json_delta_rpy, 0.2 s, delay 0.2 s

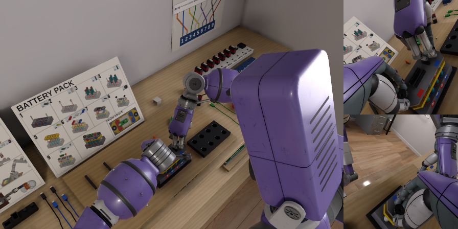R 480 -112 122, 0 -1 -100, -32 95 -1, 17, tips 14 31 123, 24 63 125, 6 63 125, -10 40 61. L 478 14 122, 0 1 -100, -87 49 1, 16, tips 17 -32 124, 23 -64 126, 5 -63 125, -10 -40 60. Base. Camera 108 333 889, 47 -49 -73, -70 -71 3

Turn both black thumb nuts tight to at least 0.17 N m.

{"right": {"position": {"x": -0.2, "y": 0.1, "z": -0.2}, "rotation": {"roll": -0.1, "pitch": -0.2, "yaw": -19.1}, "grip": 0.02, "thumb": {"thumb_x": 1.0, "thumb_y": 0.4, "thumb_z": -0.1}}, "left": {"position": {"x": 0.3, "y": 0.6, "z": -0.1}, "rotation": {"roll": -0.1, "pitch": -0.1, "yaw": -20.2}, "grip": 0.01, "ring": {"ring_x": 0.0, "ring_y": -0.5, "ring_z": -1.0}}}
